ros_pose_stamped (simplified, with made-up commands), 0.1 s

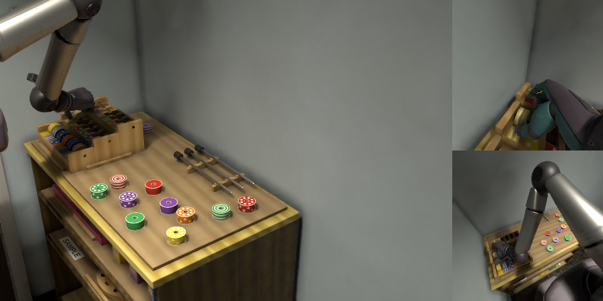R 471 321 108, 24 56 -79, 94 8 34, 42, tips 15 7 124, 15 85 125, 6 44 71, -10 42 60, -22 40 56. Base. Camera -114 -1224 784, 54 70 -46, 79 -61 0
pose: {position: {x: 0.4708, y: 0.3209, z: 0.1083}, orientation: {x: -0.606, y: -0.727, z: -0.309, w: 0.095}}
gripper: {position: 0.0425}
thumb: {thumb_x: 0.0150, thumb_y: 0.0069, thumb_z: 0.1240}
index: {index_x: 0.0151, index_y: 0.0852, index_z: 0.1251}
middle: {middle_x: 0.0064, middle_y: 0.0436, middle_z: 0.0706}
ring: {ring_x: -0.0103, ring_y: 0.0416, ring_z: 0.0603}
little: {little_x: -0.0217, little_y: 0.0404, little_z: 0.0558}
base: {forward: 0.0000, left: 0.0000, turn_left: 0.000}

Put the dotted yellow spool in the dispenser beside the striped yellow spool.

pose: {position: {x: 0.4701, y: 0.3205, z: 0.1353}, orientation: {x: -0.605, y: -0.727, z: -0.310, w: 0.095}}
gripper: {position: 0.0429}
thumb: {thumb_x: 0.0151, thumb_y: 0.0072, thumb_z: 0.1242}
index: {index_x: 0.0151, index_y: 0.0858, index_z: 0.1251}
middle: {middle_x: 0.0064, middle_y: 0.0436, middle_z: 0.0736}
ring: {ring_x: -0.0102, ring_y: 0.0416, ring_z: 0.0617}
little: {little_x: -0.0208, little_y: 0.0391, little_z: 0.0581}
base: {forward: 0.0000, left: -0.0001, turn_left: 0.000}
